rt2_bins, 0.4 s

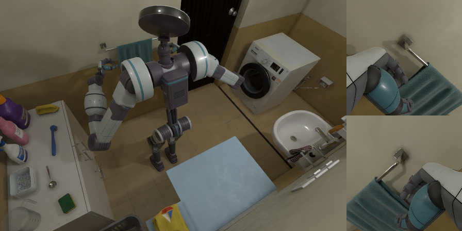R 541 -261 1076, 24 94 -24, 97 -24 4, 40, tips 21 28 153, 30 88 155, 6 88 154. L 546 194 1085, 22 -95 -23, -97 -22 -5, 40, tips 21 -28 153, 30 -88 154, 6 -88 154. Base. Camera -675 409 2055, 47 -33 -82, -49 -87 6

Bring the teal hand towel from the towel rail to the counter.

0 130 134 173 91 132 133 169 128 128 128 128 128 128 128 128 128 129 120 172 165 130 121 169 128 128 128 128 128 128 128 128 128 128 128 128
